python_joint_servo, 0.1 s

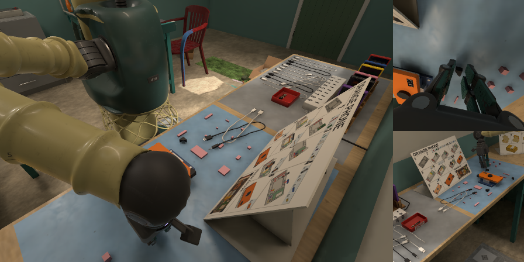R joints 129 46 42 88 -55 -88 26, 755 -392 47, -26 0 -96, 0 -100 0, 24. Torso joints 418. Base. Camera 947 -449 480, -53 52 -67, 70 71 -1
arm.servo_j([2.245, 0.798, 0.734, 1.535, -0.968, -1.539, 0.459])
arm.gripper.move(0.024)
torso.move(0.418)
base.move(0.000, 0.000, 0.000)

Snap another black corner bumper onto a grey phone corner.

arm.servo_j([2.244, 0.798, 0.730, 1.535, -0.974, -1.534, 0.457])
